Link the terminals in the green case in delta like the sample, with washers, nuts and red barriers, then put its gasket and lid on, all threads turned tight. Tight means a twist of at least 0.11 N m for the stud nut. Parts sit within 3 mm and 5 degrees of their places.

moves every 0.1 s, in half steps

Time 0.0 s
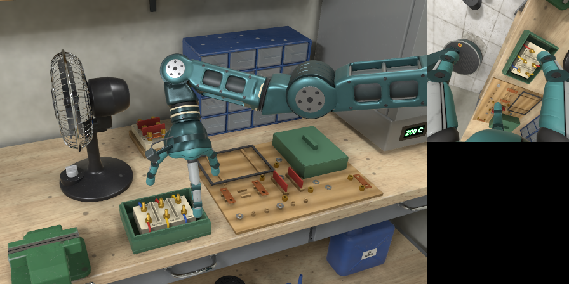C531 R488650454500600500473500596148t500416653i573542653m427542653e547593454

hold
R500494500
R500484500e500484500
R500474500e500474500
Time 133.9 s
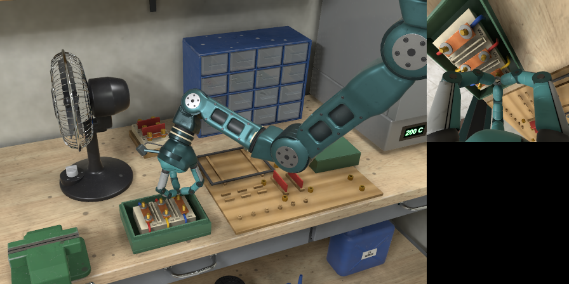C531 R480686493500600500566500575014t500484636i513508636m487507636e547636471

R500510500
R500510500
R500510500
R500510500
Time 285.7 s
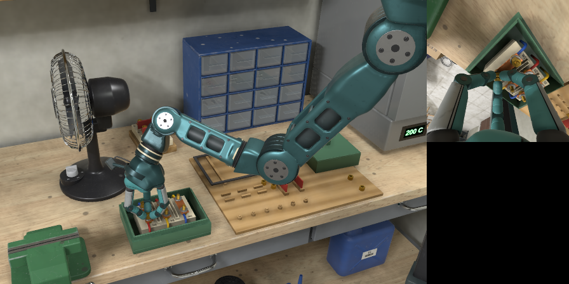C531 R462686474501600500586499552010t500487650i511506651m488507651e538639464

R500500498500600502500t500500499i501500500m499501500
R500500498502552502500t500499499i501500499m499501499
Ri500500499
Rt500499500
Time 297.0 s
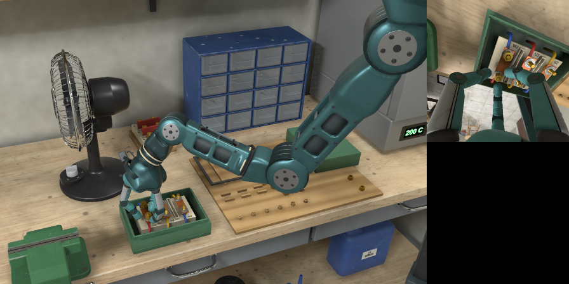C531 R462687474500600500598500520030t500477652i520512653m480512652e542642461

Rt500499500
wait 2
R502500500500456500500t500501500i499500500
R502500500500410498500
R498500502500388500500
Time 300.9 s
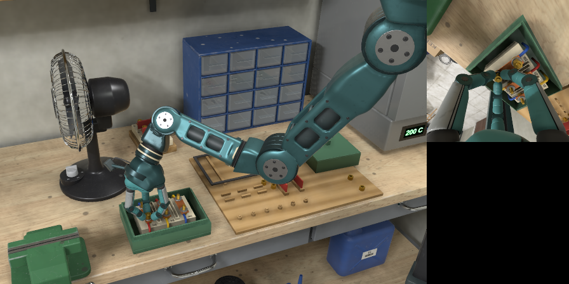C531 R462687474500600500576500565015t500486652i513507653m484509653e538639465

Rt500495500i505503499m496502500
Rt500491501i508505499m495503500
R500500500t500493501i509505499m497502500
Ri504503500
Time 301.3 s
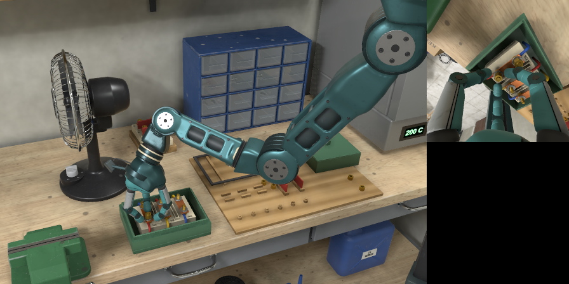C531 R463687474500600500575500566030t500478652i521512652m480512653e538639465

hold
hold
hold
R500486500i499499501m501499500
R506470501500502500500t500503499i498499499m504498498
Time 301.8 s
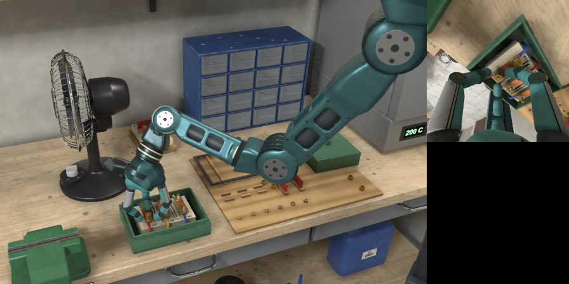C531 R462685474500600500575500566029t500477652i521512652m480511653e537639465

R527454511500510500500t500501500i499499500m501500500
R553450524500520500500
R583462537500526500500
R604482545500530498500t500499500
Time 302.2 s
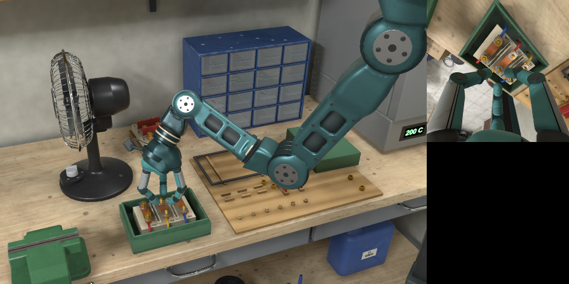C531 R475677479499600500584501554028t500478652i520511652m481511653e544642465

R615496549500530498500
R615500549500532498500
R615502549500532498500
R613502548500532498500
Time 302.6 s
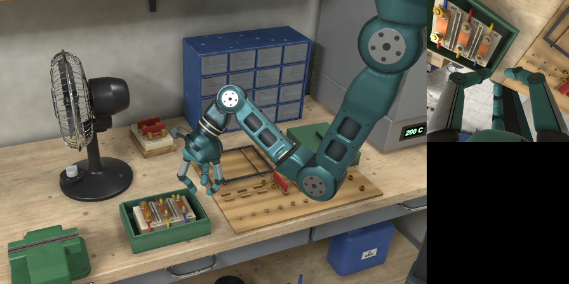C531 R498676489500600500594501534028t500478652i520511652m481511653e561649462

R613502548500530498500
R615502549500530498500
R615502551500532498500
R613502550500532498500
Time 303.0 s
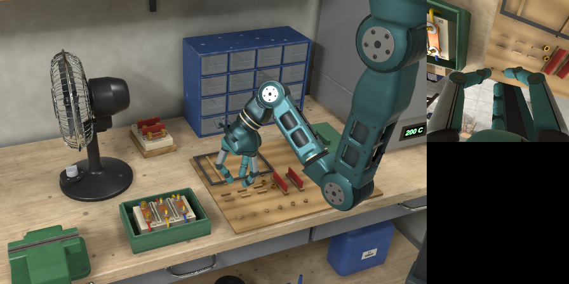C531 R522676499499600500599501512028t500477652i520511652m481511653e574651457

R613502550500530498500
R615502551500530498500
R615500551500532498500
R615502551500532498500
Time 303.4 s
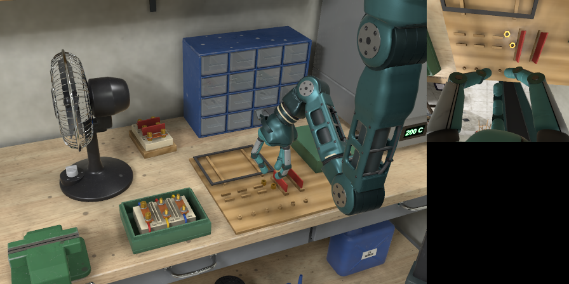C531 R545676509499600499600501490028t500477652i520511652m481511653e579651452

R613500550502532498500
R615502551500530498500
R615502553500530498500
R615502553500530498500
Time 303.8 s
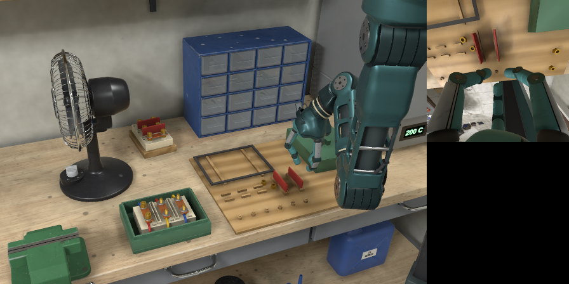C531 R568676519499600500595501469028t500477652i520511652m481511653e580651455

R615500553501532496500
R615500551501532496500
R615506551500532498500
R611514550500530498500
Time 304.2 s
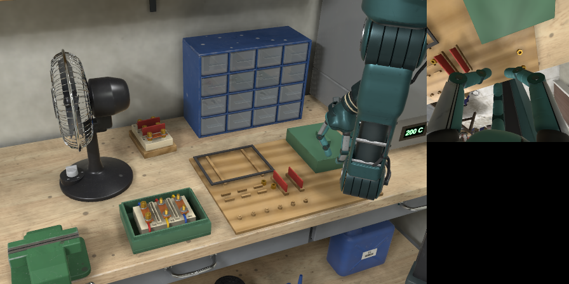C531 R592677528499600500586501448028t500477652i520511652m481511653e584650464

R592536543500528498500
R569556533500526498500
R542564518500520498500
R519558507502514498500
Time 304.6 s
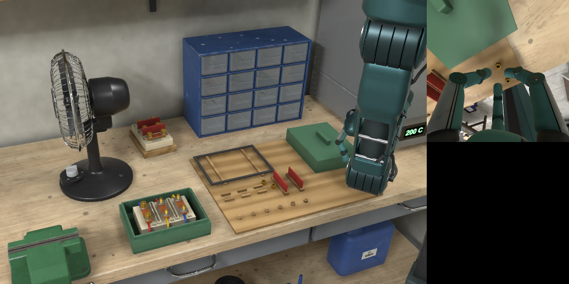C531 R604688534499600499576500435028t500477652i520511652m481511653e588649467

R504544501502508498500
R500528502
R500512502
hold
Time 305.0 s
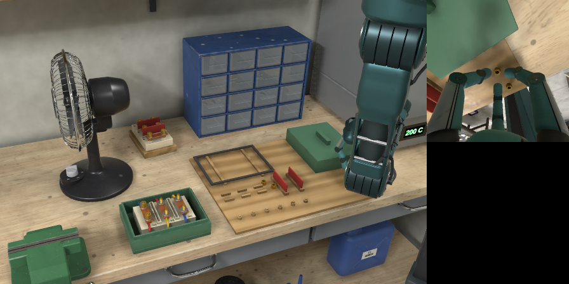C531 R604693534500600500574500433028t500477652i520511652m481511653e587650465

hold
hold
R498500500
hold
hold
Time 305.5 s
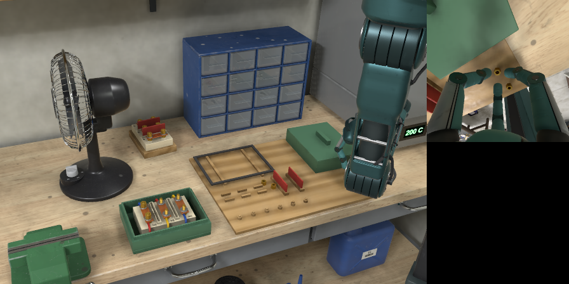C531 R604693534500600500574500433028t500477652i520511652m481511653e587650465

hold
R500506500500496500500
R498512500500490500500
R496514499500488500500
R496514499500488500500
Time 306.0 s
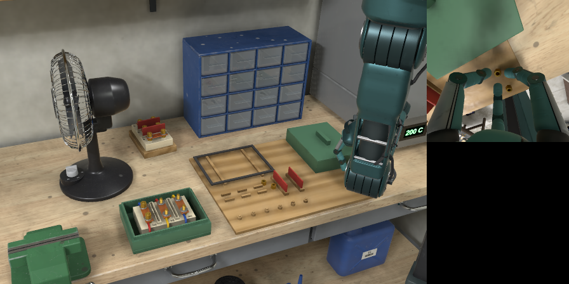C531 R604695534500600500578500437028t500477652i520511652m481511653e587650466

R498514500500492500500
R500516500
R500516500
R500516500
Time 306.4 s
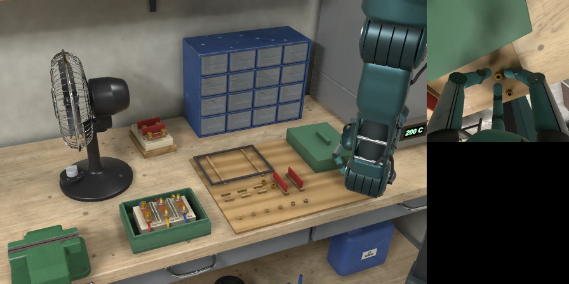C531 R604698534500600500580500440028t500477652i520511652m481511653e587650466

R500510500
R500504500
Rt500502500i498499500m502499500
Rt500505500i496498500m504498500
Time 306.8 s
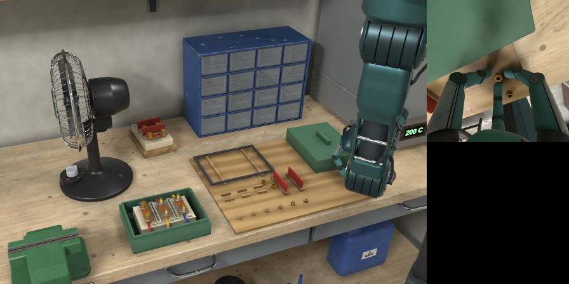C531 R604699534500600500580500440026t500479652i519511652m482511652e587650466

hold
Rt500505500i496498500m504498500
Rt500505500i496498500m504498500
Rt500505500i496498500m504498500
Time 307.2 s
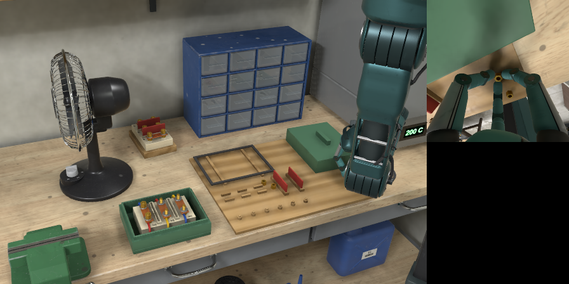C531 R604699534500600500580500440015t500485652i514508652m486508652e587650466

Rt500505500i496498500m504498500
Rt500505500i496498500m504498500
Rt500501499i498499499m502499499
Rt500504497i494497496m506497496
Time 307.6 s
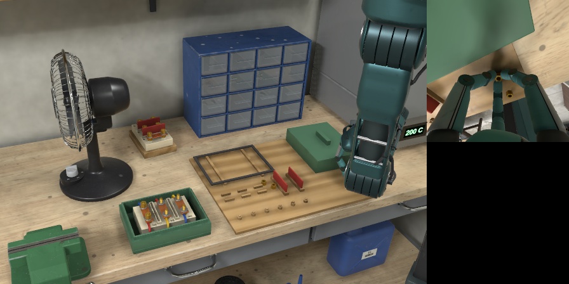C531 R604699534500600500580500440011t500487653i513507653m488507653e587650466

Rt500506496i491495495m509495495
R500496500m508496496
R500490500i493496496
R500484500
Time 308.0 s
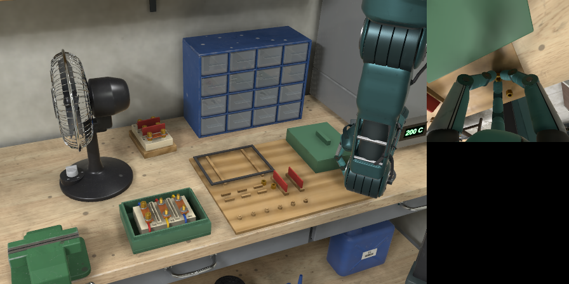C531 R604698534500600500580500440010t500488652i512507652m488507652e587650466

R500480500
R500480500
R500484500
R500492500
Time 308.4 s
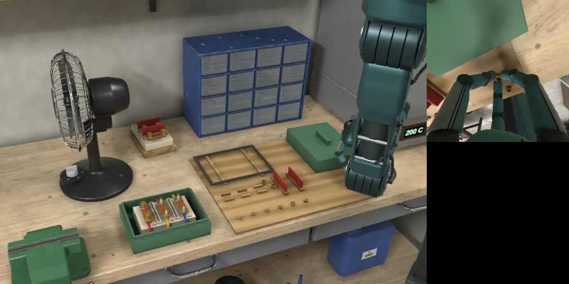C531 R604694534500600500580500440010t500488652i512507652m488507652e588649466

hold
hold
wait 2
R498484500500498500500
R496464499500496500500
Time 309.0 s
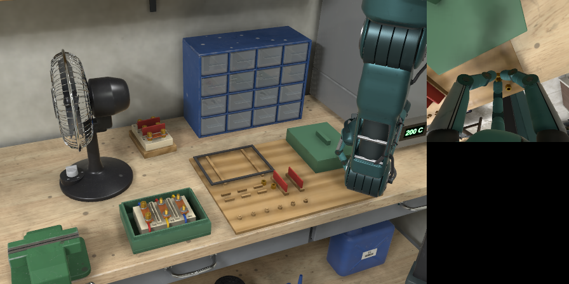C531 R604692534500600500581500441010t500488652i512507652m488507652e588649466

R483436495500492500500
R464418487500488500500
R429428475500484500500
R400452466498482500500
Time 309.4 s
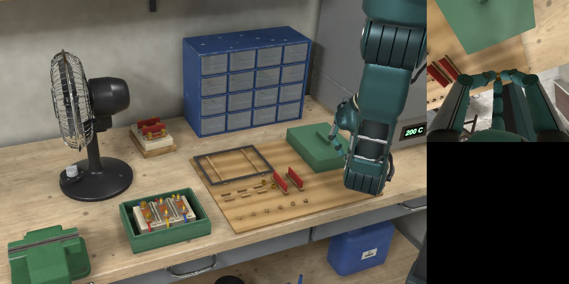C531 R594678531500600501586500448009t500488652i512507652m488507652e587649467

R381478459498480500500
R377494458500478502500
R376502456500474502500
R375502458500472502500
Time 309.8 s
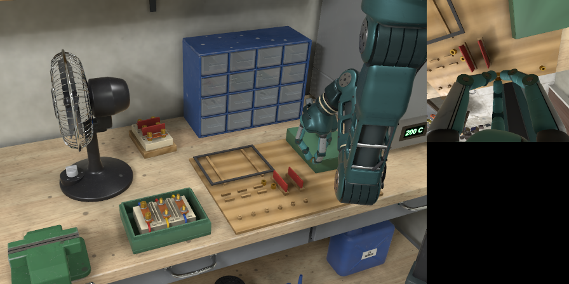C531 R568676522501600500593499463009t500488652i512507652m488507652e580651459

R377500458500468502500
R377500458500464502500
R375502458498458502500
R373502457498454502500
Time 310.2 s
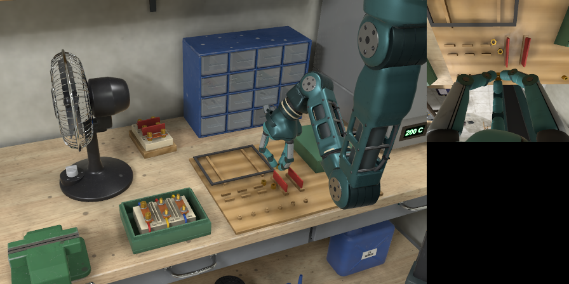C531 R543676514501600500599499489009t500488652i512507652m488507652e578651456

R375502460500450502500
R375502460500446502500
R375502458499440504500
R375500458497438504500
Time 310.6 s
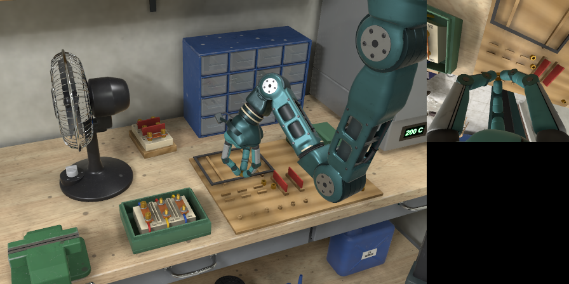C531 R518676505501600500596499528009t500488652i512507652m488507652e571650462

R377500460498434502500
R379502460500432502500
R381502461500432502500
R387500462500432502500
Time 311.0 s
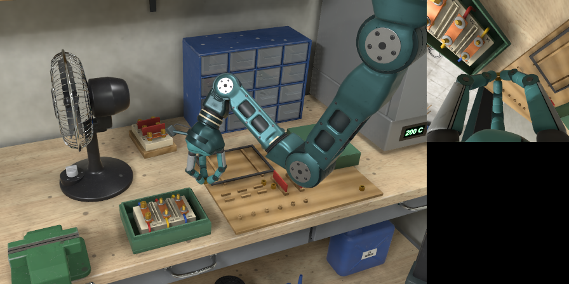C531 R494676497501600500572499569009t500488652i512507652m488507652e556646470

R392500465498434502500
R402502468498438502500
R417504473500446502500
R435506476500456502500
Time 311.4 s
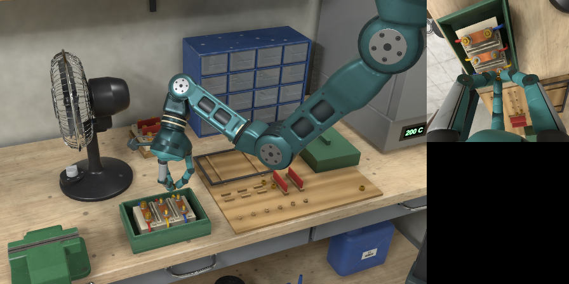C531 R475677491501600500538500592009t500488652i512507652m488507652e538637475

R452510483500466502500
R468514488500476502500
R483518495500486500500
R494518499500492500500
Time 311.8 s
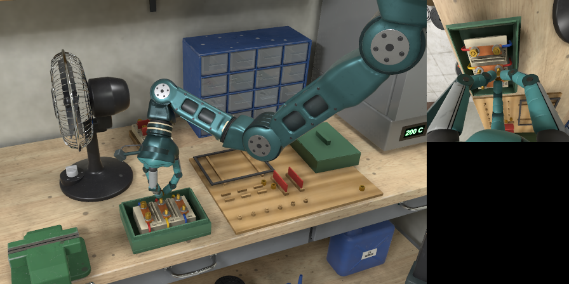C531 R469680489501600500523500597009t500488652i512507652m488507652e531632476

R500512502
R502508500
hold
R500502500
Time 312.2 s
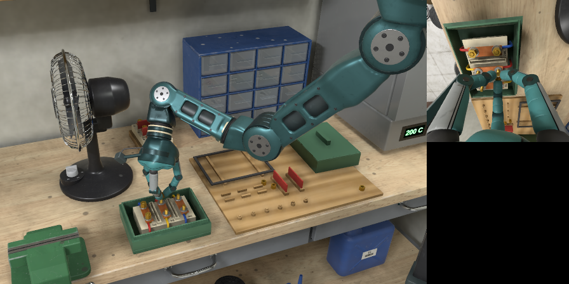C531 R469682489500600500522500597009t500488652i512507652m488507652e531632476

hold
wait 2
Ri494496498m507495496
hold
hold
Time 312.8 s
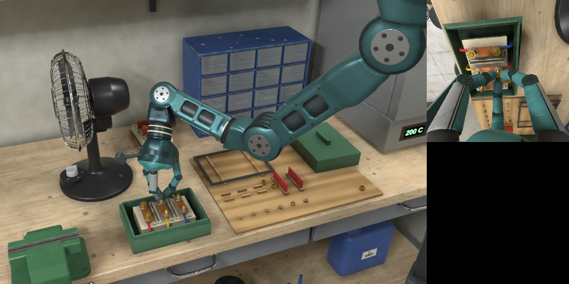C531 R469682489500600500522500597009t500488652i512507652m488507652e531632476

R500504500
R500508500
R500510500
R500508500
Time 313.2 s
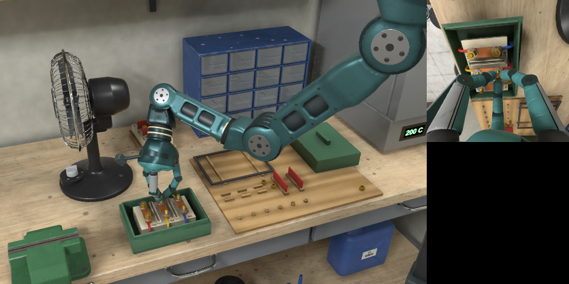C531 R469683489500600500522500597009t500488652i512507652m489507652e531632476

R502510500
R502514500i494496496m507495496
R500516500
R500514500
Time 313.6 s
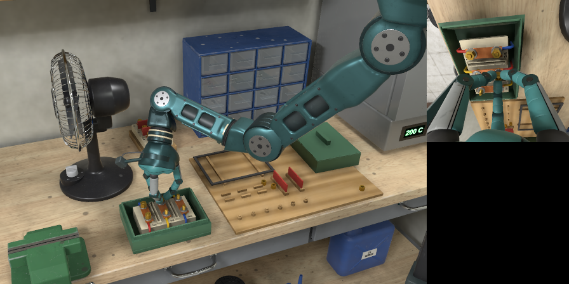C531 R469685489500600500523500597009t500488652i512507652m488507652e531632475

hold
hold
R500504500500550500500t500507497i491494495m509494495
R500506500500598500500t500511494i485491491m514490491
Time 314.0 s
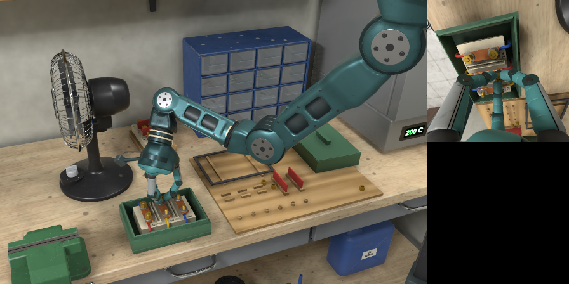C531 R469685489500600500543500590009t500488652i512507651m489507651e533633475

R500504500500624500500t500513493i483490490m517489489
R502504500500626500500t500510495i487492493m513492492
R502504500500626500500t500503499i496497498m504497498
R502504498500610502500t500499500i501500500m499500500
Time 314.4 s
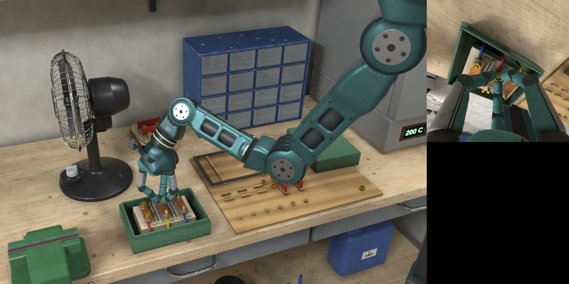C531 R469685489501600500597500526010t500488652i512507652m489507651e543641468

R502504498500528502500t500499500i501501500m498501500
R502504500500438500500t500498500i502501500m498501500
R500502502500388500500t500498499i501501499m497502500
R498500502500376500500t500501500i501501500m500500501
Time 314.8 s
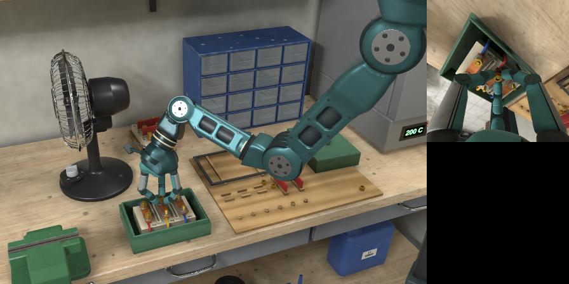C531 R469686489500600500578500562016t500484652i514508652m486508651e542640469

R498500502500374500500t500499500i501501501m502499501
R498500502500382502500i501501501
R498498500498424502500m504498500
R498498498500478500500m502499500
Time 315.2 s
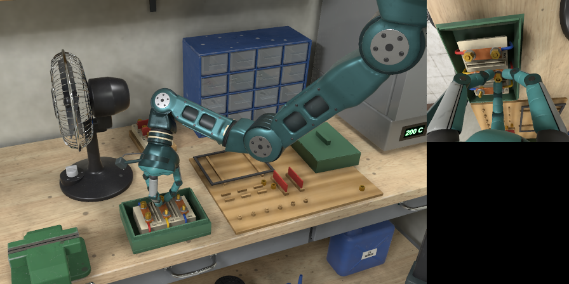C531 R469686489500600500523500597016t500483652i516509652m488507653e532632475

R500500500500544500500t500505498i493496497m507496496
R500500500500594500500t500511495i486492492m514492491
R500500500500620500500t500514493i482490489m519489487
R498498498500624500500t500509496i489493494m514492492
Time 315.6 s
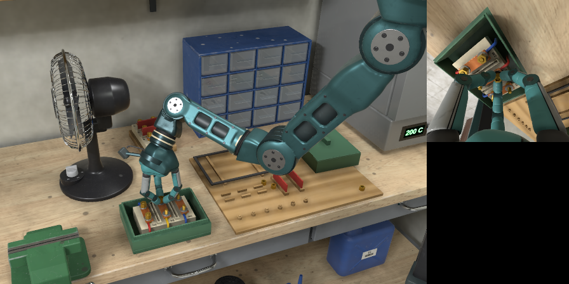C531 R469686489501600500577499564009t500487651i511506650m489506652e539638471

R500498498502626500500t500502499i497498499m504498498
R498498498502610502500t500498501i501501501m499501501
R498498500500528502500t500498500i502501500m498501500
R500498500500436500500t500497500i502501500m498501500
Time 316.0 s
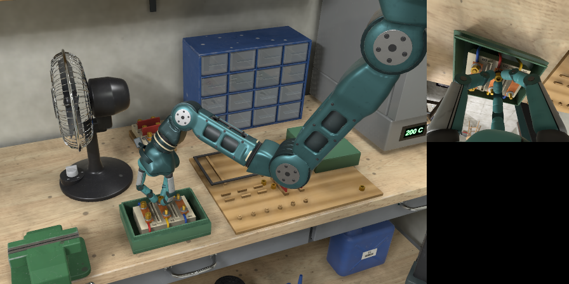C531 R469686489500600500597500524014t500485651i514508652m488507652e545643466

R500500502500386500500i502501500m498501500
R498502502500374500500t500501501i499500501m502499500
R498502502498374500500t500503501i498499501m504498500
R500498500498382500500t500503501i497498501m501500500
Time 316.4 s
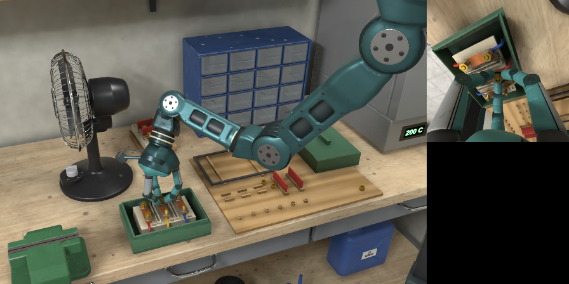C531 R469686489500600500544500590014t500485652i513508652m487507653e536636473

R500498498498424500500t500505500i496498500
R500498498500476500500t500501500i495497500
R500500500500544500500t500503498i495497497m506496497
R502502500500594500500t500508496i489494493m514492493
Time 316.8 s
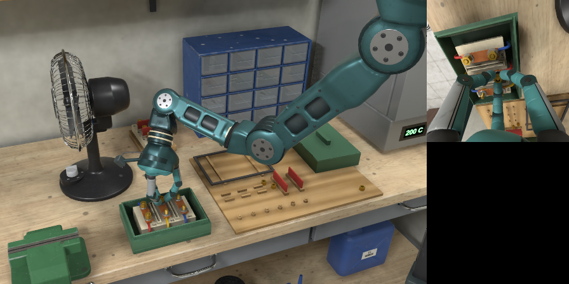C531 R469686489500600500542500591010t500487652i511506653m487507653e533634475

R504502501500620500500t500514492i483491488m521488487
R502500498500626500500t500511495i486492492m516491491
R502500498500626500500t500503499i496497498m504497498
R500498498500610500500t500499500i501500500m498501500
